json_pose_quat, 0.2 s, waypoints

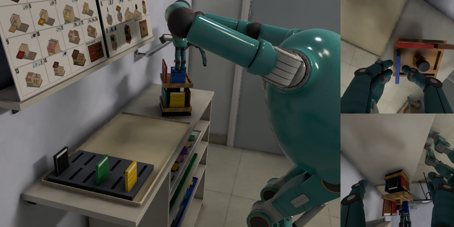R 619 -221 173, -14 55 -82, -97 -23 1, 126, tips 0 -75 146, 12 74 147, -12 74 147. L 523 75 223, 1 -1 -100, 61 -80 1, 19, tips 0 19 145, 12 -17 146, -12 -18 147. Base. Camera -140 1273 611, 46 -79 -40, -86 -51 3
{"right": {"position": [0.619, -0.221, 0.173], "rotation": [0.181, -0.749, 0.593, 0.235], "gripper": 0.126, "thumb": [0.000, -0.075, 0.146], "index": [0.012, 0.074, 0.147], "middle": [-0.012, 0.074, 0.147]}, "left": {"position": [0.523, 0.075, 0.223], "rotation": [0.004, 0.948, 0.320, 0.003], "gripper": 0.019, "thumb": [0.000, 0.019, 0.145], "index": [0.012, -0.017, 0.146], "middle": [-0.012, -0.018, 0.147]}, "base": [0.000, 0.000, 0.000]}

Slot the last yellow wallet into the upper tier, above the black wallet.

{"right": {"position": [0.620, -0.221, 0.173], "rotation": [0.181, -0.749, 0.593, 0.234]}, "left": {"gripper": 0.020, "index": [0.012, -0.018, 0.146], "middle": [-0.012, -0.019, 0.147]}}
